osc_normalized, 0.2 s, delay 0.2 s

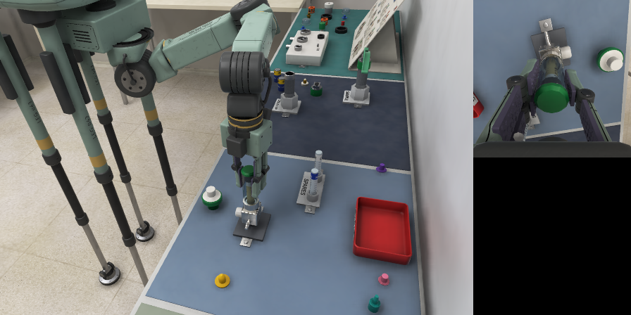R 670 -228 138, 0 0 -100, -100 9 0, 31. Camera 923 -732 654, -38 68 -62, 90 43 -7

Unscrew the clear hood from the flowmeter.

[0.000, 0.000, 0.000, 0.000, 0.002, -0.048, 0.33]
